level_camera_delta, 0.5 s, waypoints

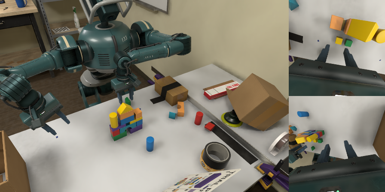R -295 509 466, 25 95 21, -71 32 -63, 46. L -87 596 717, 2 100 0, -84 1 -54, 46. Base. Camera 744, 0 63 78, 100 0 0

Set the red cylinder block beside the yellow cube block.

R501500500500499500500 L615430500493490493501 B500500500
